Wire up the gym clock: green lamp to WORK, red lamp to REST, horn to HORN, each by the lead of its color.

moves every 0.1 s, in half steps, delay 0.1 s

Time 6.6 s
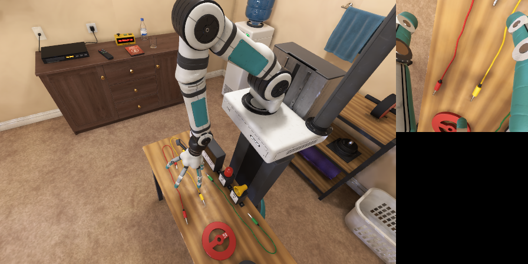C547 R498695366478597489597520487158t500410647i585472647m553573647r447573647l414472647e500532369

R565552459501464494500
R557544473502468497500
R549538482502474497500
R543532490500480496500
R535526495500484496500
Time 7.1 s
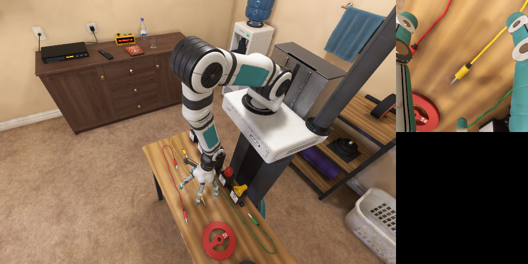C547 R514708356486598487597516517158t500410647i585472647m553573647r447573647l414472647e501547350

R525518500502490497500
R515510502501494498500
R508504502
hold
R501498503
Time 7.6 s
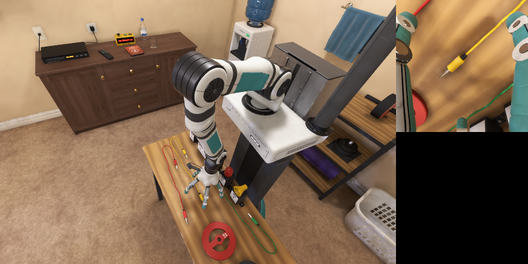C547 R519712356489598487596514524158t500410647i585472647m553573647r447573647l414472647e502553345

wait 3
R501498503
R502496505
hold
R501498503
hold
hold
R507504504
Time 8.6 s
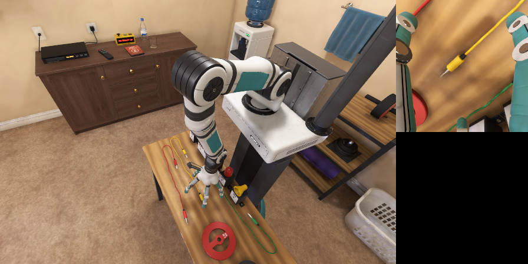C547 R519712356489598486596514524158t500410647i585472647m553573647r447573647l414472647e501553345

R514510508
R515516511
R513522510
R509524508
R507522504
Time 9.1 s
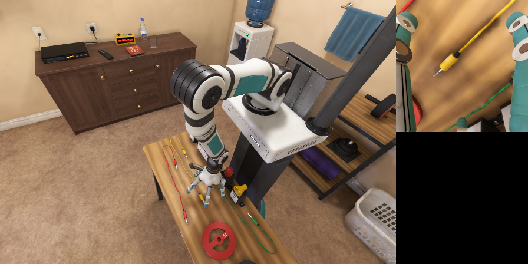C547 R521715357489598486596514524158t500410647i585472647m553573647r447573647l414472647e501558343

R503518502
R501516503
R499510502
R497504501
R491500495
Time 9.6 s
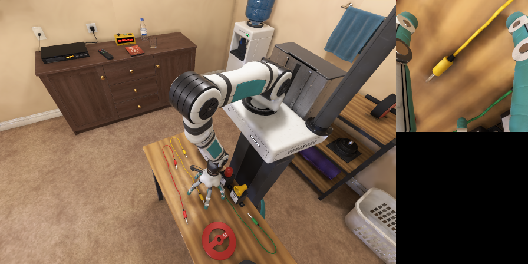C547 R522720358489598487596514524158t500410647i585472647m553573647r447573647l414472647e500564342

R486500492
R481498489
R476498489
R475498488
R476498486
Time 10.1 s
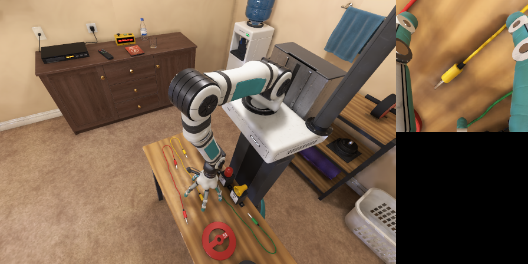C547 R518721355489598486596514524158t500410647i585472647m553573647r447573647l414472647e499563343

R476498486
R477498487
R486492492
R494484499
R497472501
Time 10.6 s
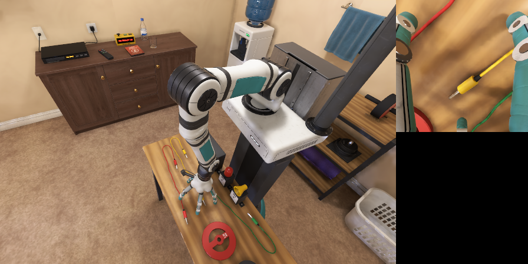C547 R512720351489598487596514524158t500410647i585472647m553573647r447573647l414472647e499560345

R499462502
R502460501
R503464502
R501476503
hold
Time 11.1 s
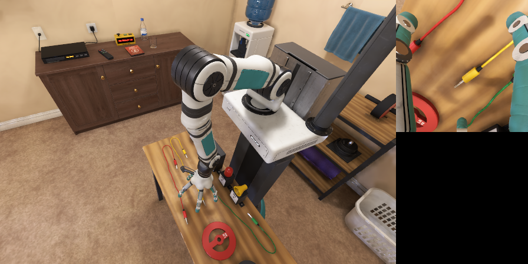C547 R511711351489598486596514524158t500410647i585472647m553573647r447573647l414472647e502550347

hold
hold
R500498500501504498500t500503500i497501500m498497500r502497500l503501500
R500496500502510497500t500507500i493502500m496494500r504494500l507502500
R499494502502512497500t500510500i491503500m494492500r505492500l509503500
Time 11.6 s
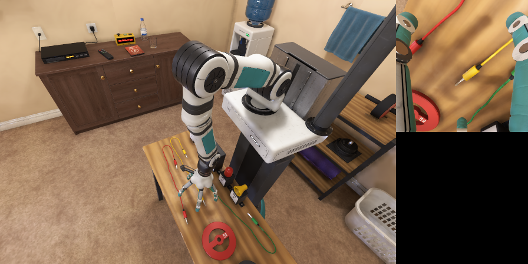C547 R511710351489599487596513523158t500411647i585472647m552572647r448572647l415472647e502549347

R500492504503512495500t500510500i491503500m494492500r506492500l510503500
R502490505504514493500t500509500i490503500m494492500r506492500l510503500
R502488505504516493500t500506500i490503500m494492500r506492500l510503500
R502486505505518491500t500505500i490503500m494491500r506491500l510503500
R503488506506520490500t500505500i490504500m494491500r506491500l510504500
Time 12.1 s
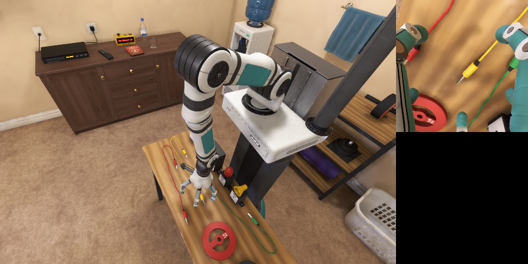C547 R511708352493599491599508511131t500426647i569477647m543559647r457559647l431477647e503545348

R504488509509522489500t500507500i490504500m493491500r507491500l510504500
R503488511510524490500t500508500i490504500m493491500r507491500l510504500
R503488511513524489500t500508500i489503500m493491500r507491500l511503500
R503488511514524487500t500508500i489503500m493491500r507491500l511503500
R505490512515528486500t500508500i489503500m493491500r507491500l511503500
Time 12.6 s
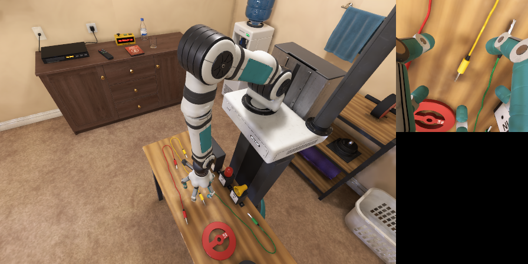C547 R512705354502600501599498489102t500436647i554483647m533546647r467546647l446483647e505541349

R507492516518532485500t500508500i489504500m493490500r507491500l511504500
R507492516521532487500t500509500i489504500m493490500r507491500l511504500
R507494516524532486500t500510500i489504500m493490500r507490500l511504500
R506496517526528487500t500511500i489504500m493491500r507490500l511504500
R507498520528522488500t500511500i493502500m497495500r503495500l506502500
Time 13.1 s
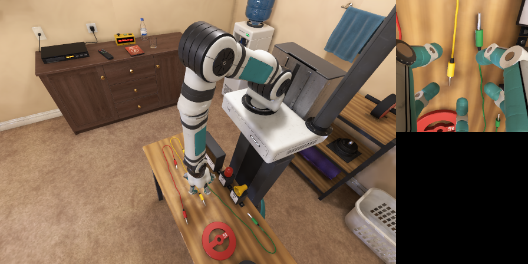C547 R514703358518597516591490460070t500450647i538488647m523532647r477532647l462488647e505540349

R508502518528512491500t500511499i494502499m496495499r503495499l506502499
R510504519529502493500t500511499i495501499r503496499l505501499
R510506519530490496500t500508500
R511508518530478501500t500502499i494502498m497495498r503495498l505502498
R511508518527470506500t500500501i499500500m500499500r500499500l501500500
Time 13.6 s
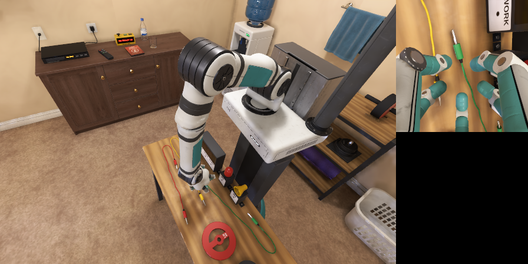C547 R516704363526588540587496451046t500467646i528491646m517524646r483524646l472491646e506547344

R511510518524466507500t500503501
R510512515521464507500t500502500i499500500m500499500r501500500l501500500
R510512515517464510500t500505498i495502498m496495498r504496498l506502498
R511510513515466511500t500502499i500501500m499500500r501500500l500501500
R509512512513468510500t500501500i502499501m501502501r499502501l498499501
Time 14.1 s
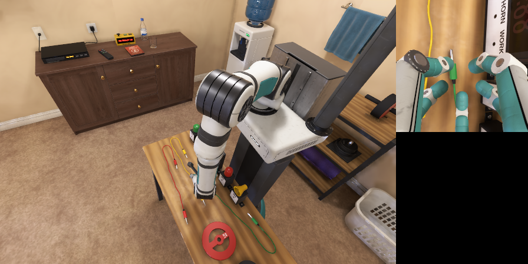C547 R518707368504577563598510481040t500470646i525492646m516521646r484522646l475492646e516556329

R507512511511468509500t500500501
R507512511509470508500i502499501r498502501l498499501
R507512511508472507500
R507510508506474506500
R507510508506476506500
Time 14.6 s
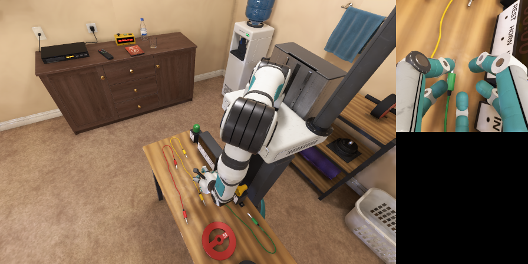C547 R519710370479570568598518511042t500471647i527491647m516523646r483523646l473491647e528565320

R505510507503478506500
R503508506502480505500
R503508506502482504500
R503508506502484504500
R504508505501484503500
